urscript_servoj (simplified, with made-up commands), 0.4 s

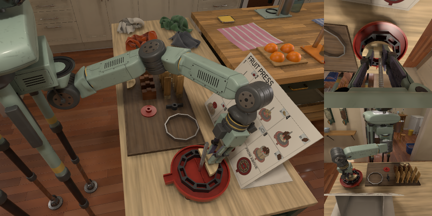R joints 13 109 93 63 58 102 -68, 609 -435 115, -25 5 -97, -17 -99 0, 22. Torso joints 618. Base. Camera 301 -699 702, 30 64 -71, 91 -42 0
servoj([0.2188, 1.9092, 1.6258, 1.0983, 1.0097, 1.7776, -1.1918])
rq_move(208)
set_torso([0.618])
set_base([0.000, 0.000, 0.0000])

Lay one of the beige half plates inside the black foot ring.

servoj([0.2422, 1.9056, 1.6292, 1.0871, 1.0153, 1.7797, -1.1856])
rq_move(254)
set_base([0.000, 0.000, 0.0001])
